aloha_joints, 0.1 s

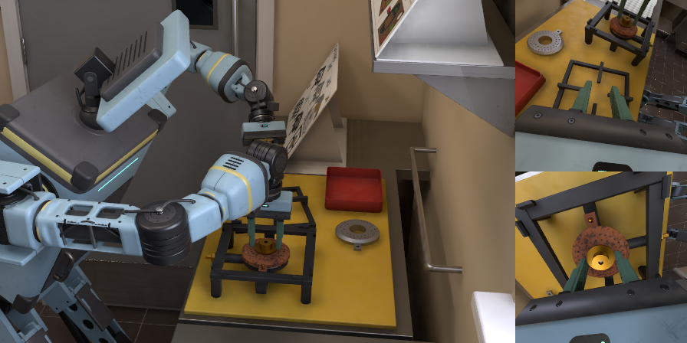R joints 121 0 -83 78 -89 97 153, 492 72 100, 0 1 -100, -97 -26 0, 49. L joints 74 112 -54 126 -33 43 -67, 385 363 129, 40 -67 -62, -86 -52 1, 34. Torso joints 386. Base. Camera 1033 -1342 1057, -33 83 -46, 93 37 1
[1.287, 1.948, -0.950, 2.205, -0.580, 0.750, -1.173, 0.31, 2.114, 0.000, -1.446, 1.356, -1.548, 1.693, 2.672, 0.45, 0.386, 0.000, 0.000, 0.000]

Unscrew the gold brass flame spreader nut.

[1.287, 1.948, -0.951, 2.205, -0.580, 0.750, -1.173, 0.31, 2.111, -0.002, -1.445, 1.355, -1.549, 1.694, 2.479, 0.08, 0.386, 0.000, 0.000, 0.000]
